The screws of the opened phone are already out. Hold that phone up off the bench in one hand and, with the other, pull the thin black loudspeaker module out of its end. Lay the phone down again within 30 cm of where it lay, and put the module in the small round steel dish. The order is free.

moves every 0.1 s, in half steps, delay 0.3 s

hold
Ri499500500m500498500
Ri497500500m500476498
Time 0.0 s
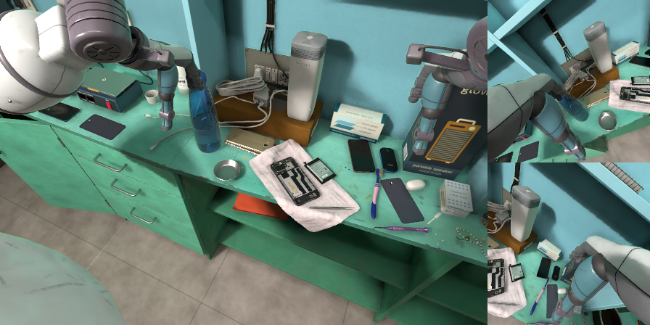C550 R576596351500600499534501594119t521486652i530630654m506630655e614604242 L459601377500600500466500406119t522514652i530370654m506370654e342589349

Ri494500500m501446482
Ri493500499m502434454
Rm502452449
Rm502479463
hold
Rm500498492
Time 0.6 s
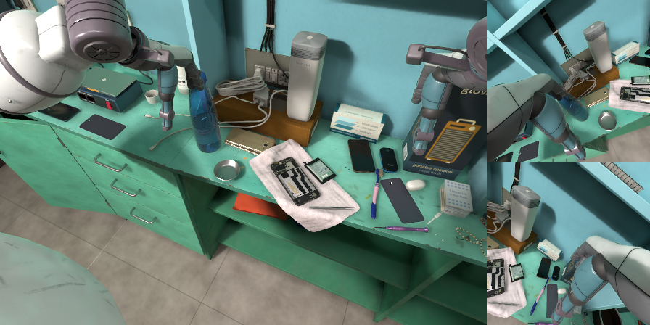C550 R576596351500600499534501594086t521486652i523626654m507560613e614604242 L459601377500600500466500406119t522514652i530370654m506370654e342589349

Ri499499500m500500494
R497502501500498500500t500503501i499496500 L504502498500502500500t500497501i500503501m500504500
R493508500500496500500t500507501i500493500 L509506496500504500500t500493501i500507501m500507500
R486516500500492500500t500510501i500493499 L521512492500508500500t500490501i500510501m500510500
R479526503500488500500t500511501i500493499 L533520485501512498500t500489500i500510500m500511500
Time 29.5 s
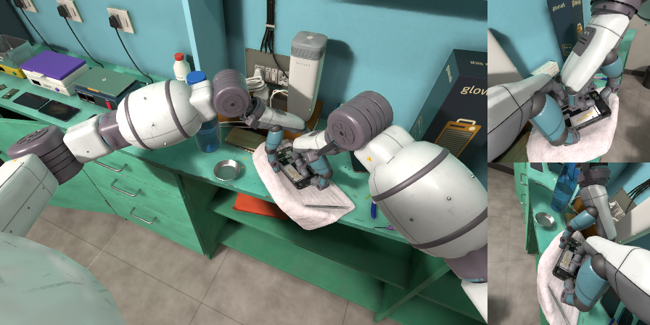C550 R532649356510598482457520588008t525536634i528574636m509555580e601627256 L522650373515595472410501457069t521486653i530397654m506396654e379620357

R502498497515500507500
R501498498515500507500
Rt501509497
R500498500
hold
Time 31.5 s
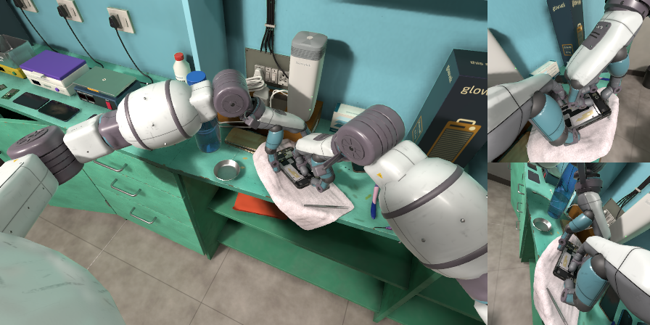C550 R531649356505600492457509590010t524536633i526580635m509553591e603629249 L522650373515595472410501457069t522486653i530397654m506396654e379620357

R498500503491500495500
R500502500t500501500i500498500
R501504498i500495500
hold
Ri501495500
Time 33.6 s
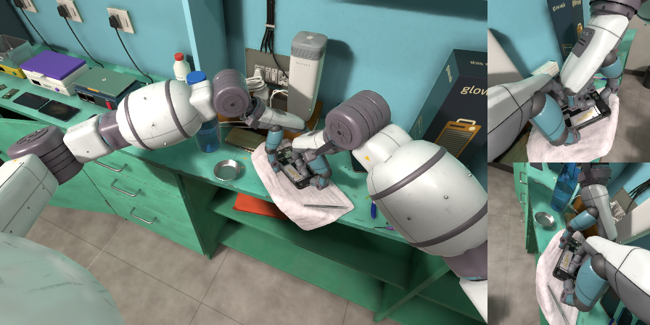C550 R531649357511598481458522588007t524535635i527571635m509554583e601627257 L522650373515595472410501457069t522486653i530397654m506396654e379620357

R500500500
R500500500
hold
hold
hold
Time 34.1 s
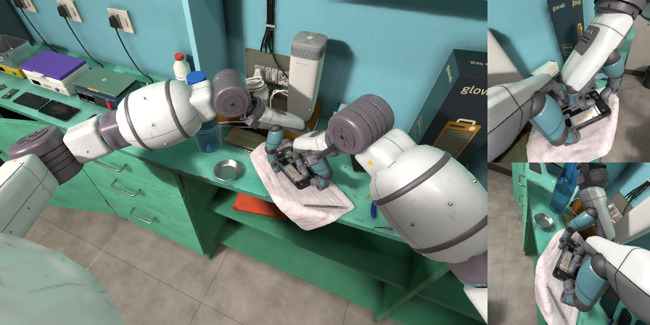C550 R531649356509598485458518589008t524535635i527571636m509555579e601628255 L522650373515595472410501457069t522486653i530397654m506396654e379620357

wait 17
Lt503460492
hold
hold
hold
hold
Rt501517492i503486492
R498500499t500508496i501493496
Rt499500500i499500500
Rt500499500i499501500
Ri500501500
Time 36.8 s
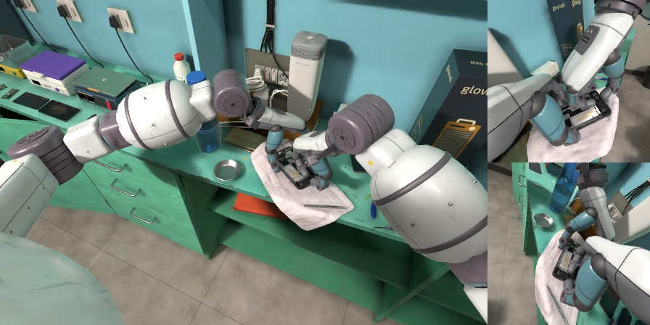C550 R531649356509598485458518589008t525535635i528571636m509555579e602628255 L522650373515595472410501457069t522486653i530397654m506396654e379620357

R500502500497500501500t500498500i500501500
R503502499494500499500t500497500i500502500
R504502500494498499500t500494500i499506500m500500501
R504502500494498499500t500504499i500498500m500499514
Rt500507499i501495500
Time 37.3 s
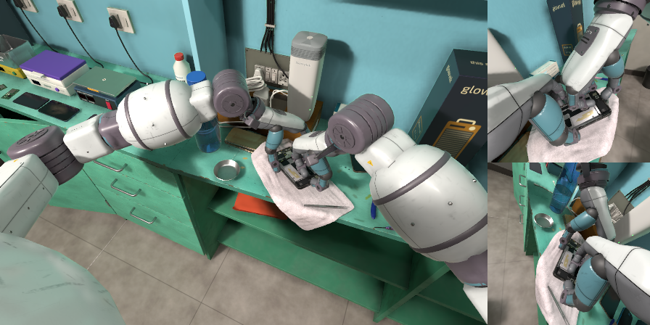C550 R531649356510598483458520588011t524533635i527573636m509555579e601627256 L522650373515595472410501457069t522486653i530397654m506396654e379620357

R498502499t500506499i501495500
Rt500505499i500500499
Rt500502498i500497498m500500499
Rm500500496
hold
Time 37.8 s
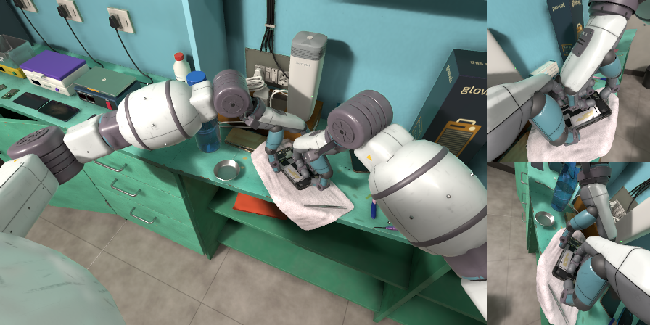C550 R532649356510597480457523587007t524536634i527573636m509554593e601627257 L522650373515595472410501457069t521486653i530397654m506396654e379620357

Rm500500496
Rm500500497
R501500498503500502500
R501500498510500504500
R502498497513500506500
R502498497515500507500
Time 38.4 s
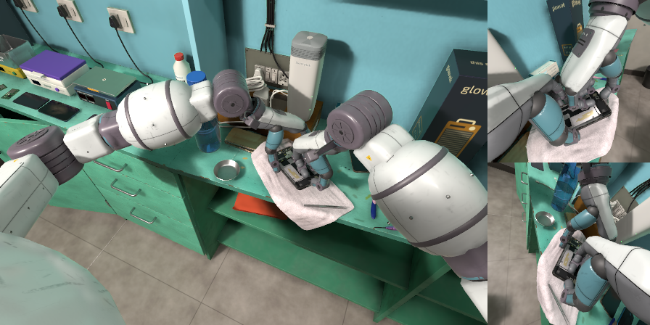C550 R532649356510597480457522587007t524536634i527573636m509555587e601627256 L522650373515595472410501457069t521486653i530397654m506396654e379620357

R501498498515500507500t500501499m500500499
R502500497513500506500
R501498498m500500499
R501498498503500502500
hold
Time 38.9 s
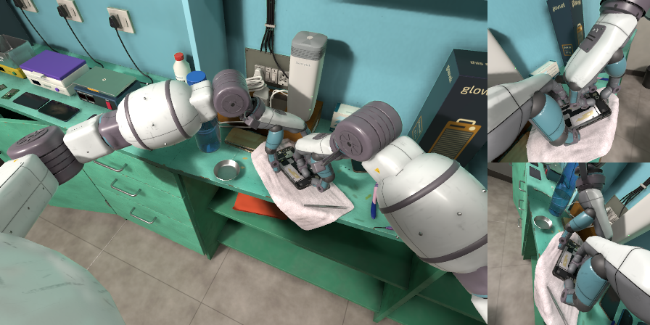C550 R532649356505600491456510589007t524536633i527573636m509555586e603629249 L522650373515595472410501457069t522486653i530397654m506396654e379620357

R500502500
hold
hold
hold
hold
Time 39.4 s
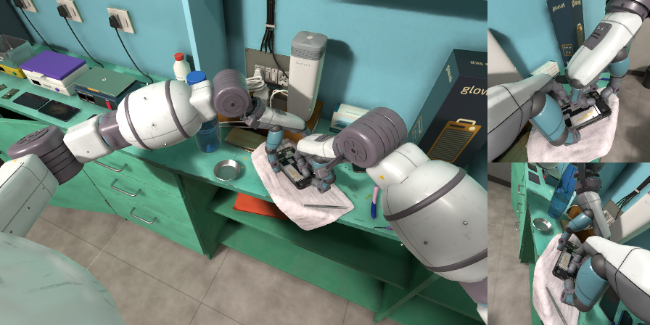C550 R532649356504600494456507589007t524536633i527573636m509555586e604629248 L522650373515595472410501457069t522486653i530397654m506396654e379620357

R500498496 Lt502460492i499526497
R501498494498500499500
R501500498489500495500
R499500502479500492500
R497498505484500492500
R497500505 L498500503
hold
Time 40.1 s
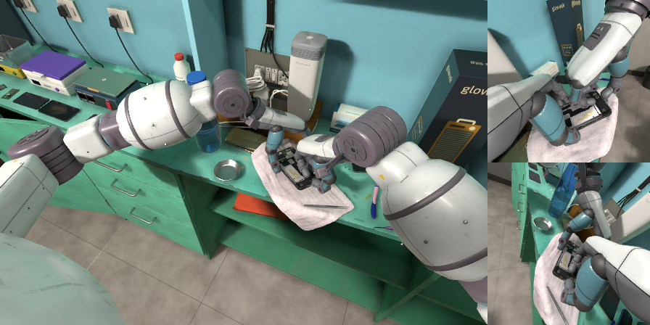C550 R532649355506599489456513589007t524536633i527574636m509555586e603628252 L523650373515595472410501457069t522486653i530397655m506396654e379620357

R500500500500500500500 L500498500
hold
hold
L500498500
hold
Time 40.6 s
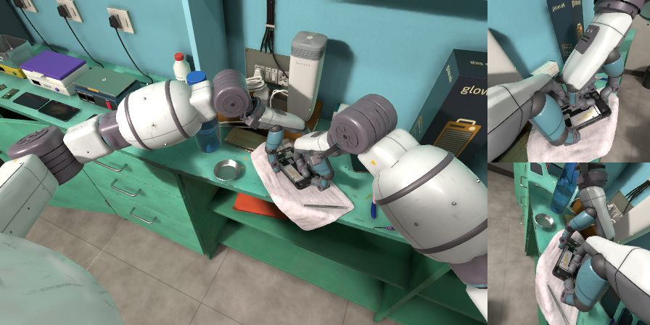C550 R532649356508598484457518588007t524536633i527573636m509554586e602627255 L522650373515595472410501457069t521486653i529397655m506396654e379620356

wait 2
R501498498
R502498497498500499500
R502498497495500497500
R498500499489500495500t500501499
R498500503490500496500 L498500503
R498502503
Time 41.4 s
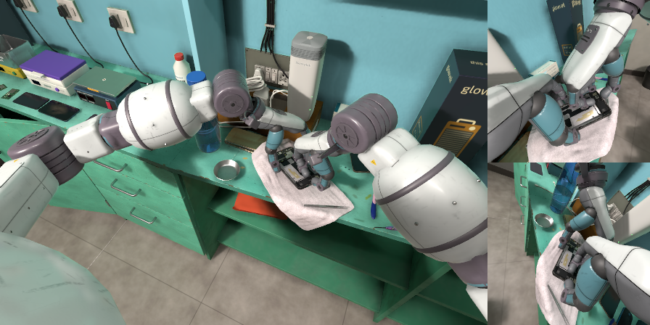C550 R532649356509598483457519588007t524536633i527573636m509554586e602627255 L523650373515595472410501457069t521486653i529397655m506396654e379620357

Ri501497499
hold
hold
hold
hold
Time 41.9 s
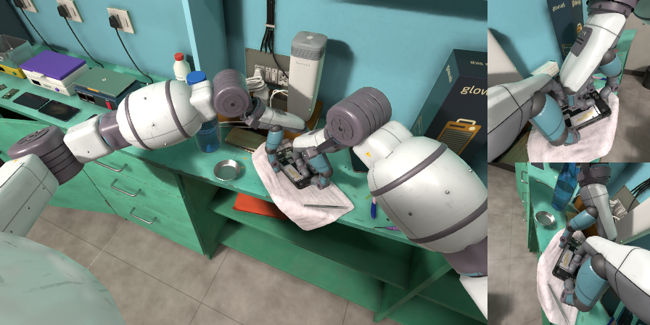C550 R532649356511597478457524587007t524536633i527573636m509554586e601626258 L522650373515595472410501457069t521486653i529397655m506396654e379620356

hold
hold
hold
Ri500497499
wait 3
Ri501497498
hold
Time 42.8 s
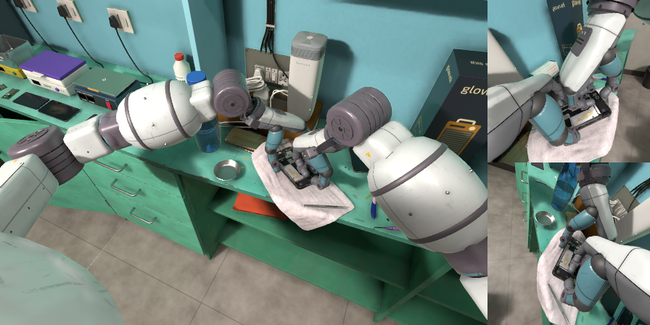C550 R532649356511597478457524587007t524536633i527573636m509554586e601626258 L522650373515595472410501457069t521486653i529397655m506396654e379620356

hold
Ri500497499
hold
hold
R501498498
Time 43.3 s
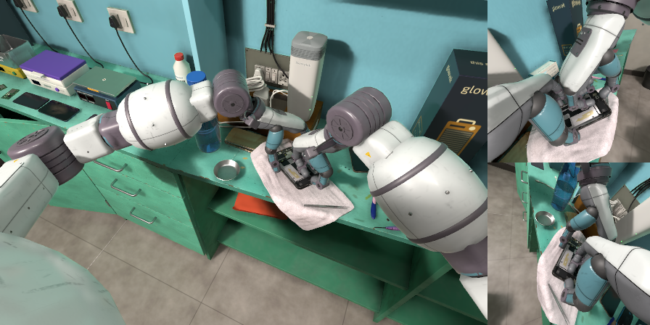C550 R532649356511597478457524587006t524537632i527572636m509554586e601626258 L522650373515595472410501457069t521486653i529397655m506396654e379620357

R502498497
R503500495506500501500
R503500495511500505500
R502500497
R500500500505500503500
R499500502508500503500
R501500498511500505500
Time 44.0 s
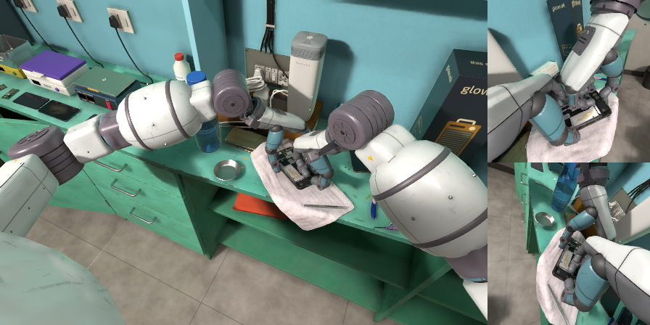C550 R532649356509598482457520588006t524537632i527573636m509554586e602627256 L523650373515595472410501457069t522486653i529397655m506396654e379620357

R502498497515500507500
R502498497515500507500
R502498497
R501498498
hold
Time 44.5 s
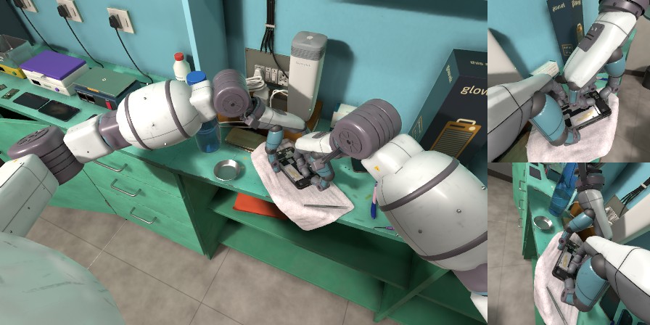C550 R532648356505599491456510589006t524537632i527572636m509554586e603629249 L522650373515595472410501457069t522486653i529397655m506396654e379620357

hold
hold
R500500496
R501500494
R502498497492500497500
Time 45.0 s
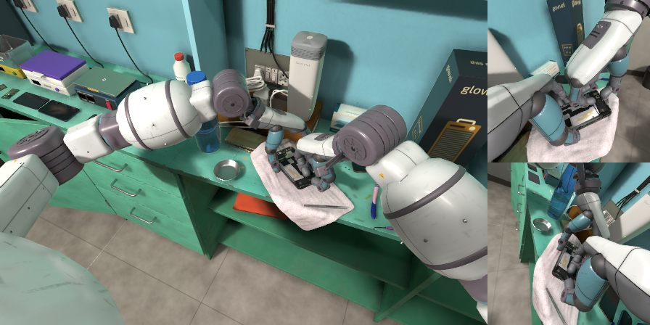C550 R532648356504600493456508590006t524537632i527572636m509554586e604629248 L522650373515595472410501457069t522486653i529397655m506396654e379620356

R500498500485500493500
R497498505487500494500
R497500505
hold
L500498500
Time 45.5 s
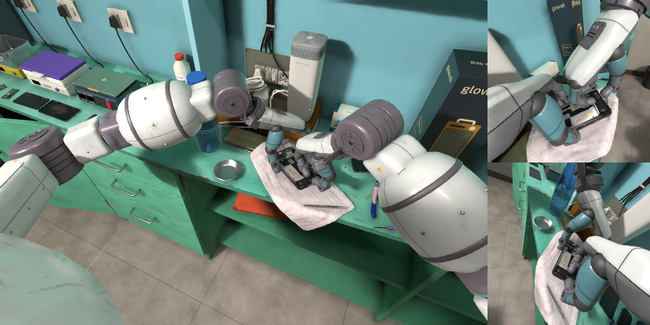C550 R532648356507599487456514589006t524537632i527573636m509554586e603628251 L523650373515595472410501457069t522486653i529397655m506396654e379620357

hold
hold
R502500497
R503500495498500499500
R502498497495500497500
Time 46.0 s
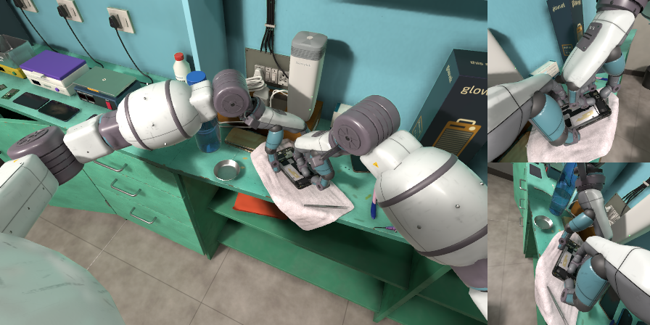C550 R532648356507599486456516589006t524537632i527572636m509554586e602627253 L522650373515595472410501457069t521486653i529397655m506396654e379620357

R500498500491500495500
R498500503493500496500
R498502503
hold
hold
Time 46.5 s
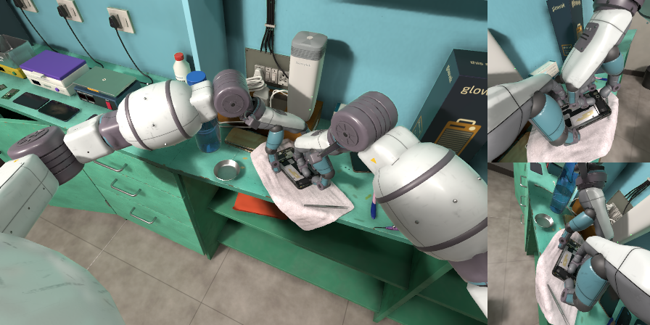C550 R532648356509598482457520588006t524537632i527573636m509554586e602626255 L523650373515595472410501457069t522486653i529397655m506396654e380620357

hold
R499500497
R500498496497500501500
R500498496494500499500
R500498500490500496500
R499500502
R498502503497500498500
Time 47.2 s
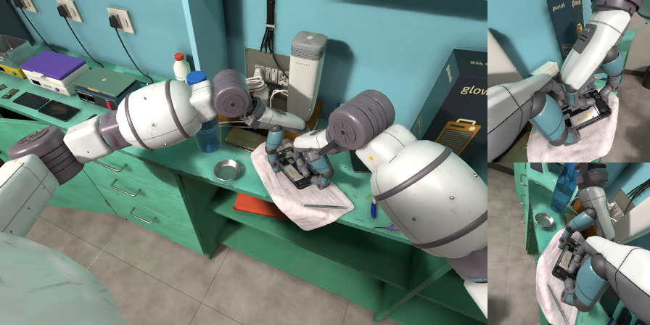C550 R532648356510598481457522588006t524537632i527573636m509554586e601626257 L523650373515595472410501457069t522486653i529397655m506396654e379620357

R499502502
hold
hold
hold
hold
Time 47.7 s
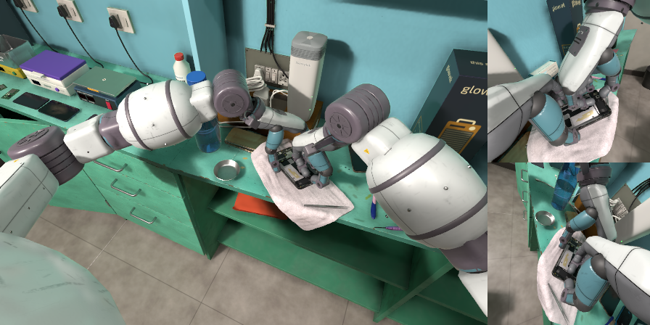C550 R532648356512596477458526587006t524537632i527572636m509554586e600625260 L522650373515595472410501457069t521486653i529397655m506396654e379620356

R500498500502500501500t500501500i501497498
R500496500503500502500m500500498
R499492497505500503500t500503500i501495498m500500497
R499488497m500500497
R501486498503500502500t500503500m500501497
R500486500504500500500i500498500
R500492500504500500500t500503501i500500502m499500511
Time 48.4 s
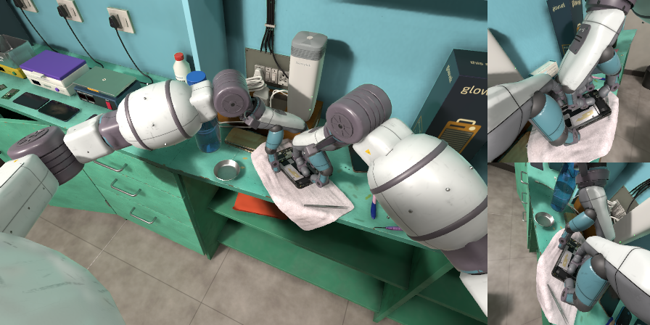C550 R532647356511597479457524587003t524538632i528569634m509555584e601625259 L522650373515595472410501457069t521486653i529397655m506396654e379620356

Rt500505501i500498502
Rt500505501
Rt500505500
R500500500t500505500
Rt500505500
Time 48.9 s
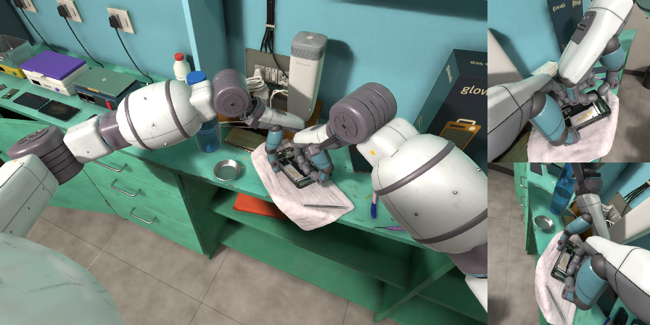C550 R532645356510598482457521588000t524544633i528566636m508554592e601625258 L522650373515595472410501457069t521486653i529397655m506396654e379620356

Rt500505500
Rt500501499i500498499m500500499
Rt500501498i500497498m501500496
hold
Rm500500496
Rm500500497
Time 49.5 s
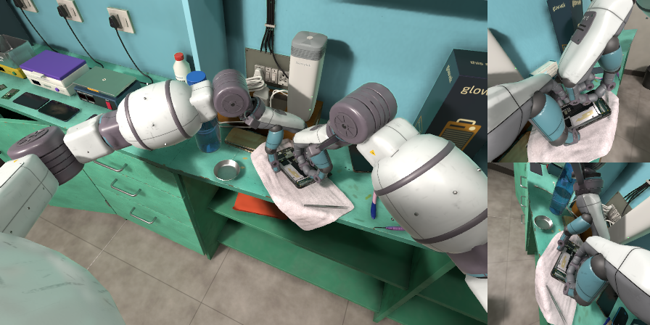C550 R532645356510598482457521588000t524549634i528566636m508555592e601625258 L522650373515595472410501457069t521486653i529397655m506396654e379620356

R502498497t500499500i500502500m500500499 L501504498503500502500
R503498492502500501500t500492501i499510500m500500502 L502510497510500504500
R507496485505500503500t500487502i498516500 L501520494518500509500
R511494479509500505500t500487502i498515500m500500503 L503526492524500510500
R513490471511500505500t500492500m500500504 L504530490528500512500
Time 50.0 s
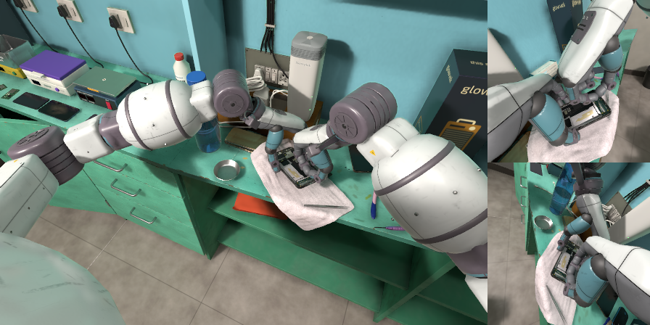C550 R532644356510598482457521588000t524547633i528566635m509555588e602625257 L523651373514595474410501457069t521486653i529397655m506396654e380620357

R514490466513500506500t500497499 L504530490528500512500
R515492465513500506500 L504526493520500510500
R517492466513500506500 L502522497510500506500
R516492467511500505500 L500516500503500502500
R512492472510500506500 L500510500t502466494i500522497m500513498
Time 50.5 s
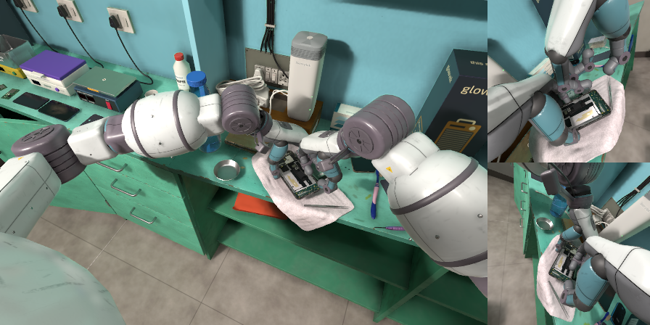C550 R535643350505599491456511589014t524534634i526583635m509555593e607625244 L523658372504600495410502457069t521486653i529397655m506396654e383620357

R510494480507498504500 Lt501486499i500509500m500505500
R507498485503498502500 L500504500t500501500i500499500m501500500
R503500495502500501500 Lm500499500
R501500498 Li500499500m500499500
Lt500499500i500499500m500499500
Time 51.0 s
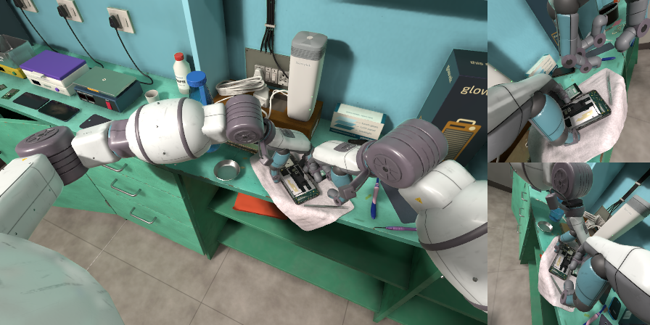C550 R538641343501600500456501590014t524534634i526583635m509555593e611623231 L523661372503600498410502457070t521487653i529396655m506396655e383621357

Lt500501500i500497500m500497500
L500502500t500505500i500493500m500493500
Lt500507500i500491500m500492500
Lt500504500i500492500m500495500
Lt500501500m500499500
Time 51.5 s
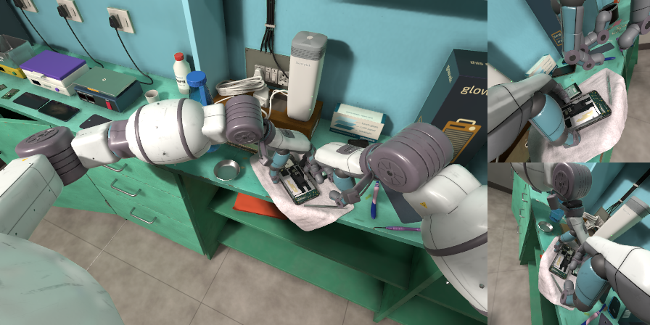C550 R538641342501600500456500590014t524534634i526583635m509555593e611623231 L523661372503600498410502457075t521489653i529395655m506394654e383621357

Lt500499500m500502500
Lm500503500
Lm500503500
Li501500500m500503500
L500500500i501501499
L500492500i500502499m500501500
